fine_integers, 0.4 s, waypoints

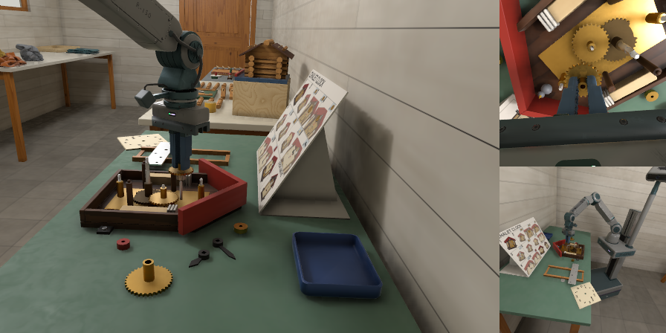R 606 37 919, 0 1 -100, -57 82 1, 12. Base. Camera 414 -680 1186, 41 84 -35, 91 -42 5
60582,3704,91863,-9293,29987,167,1151,0,0,0

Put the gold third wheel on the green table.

63046,10899,96115,-10894,29438,175,0,2,0,2
